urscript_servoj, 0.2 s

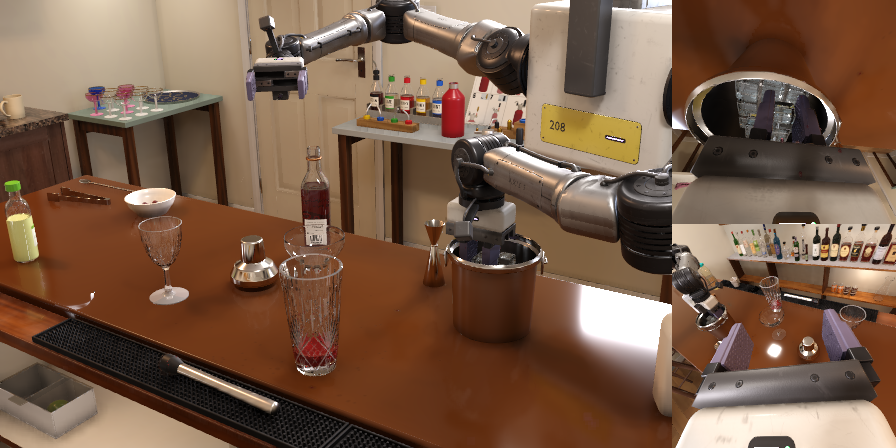R joints 39 102 -47 108 2 43 -93, 447 -446 341, 59 79 -17, 80 -60 0, 87. L joints 78 23 -92 123 77 -90 -59, 363 26 116, 0 0 -100, 35 -94 0, 24. Torso joints 608. Base. Camera 1174 849 629, -51 -78 -36, -83 56 -4
servoj([0.6883, 1.7737, -0.8200, 1.8865, 0.0290, 0.7543, -1.6198]) # right
rq_move(20) # right
servoj([1.3622, 0.4032, -1.5991, 2.1459, 1.3487, -1.5788, -1.0366]) # left
rq_move(190) # left
set_torso([0.608])
set_base([0.000, 0.000, 0.0000])

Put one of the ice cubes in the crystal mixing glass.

rq_move(255) # left
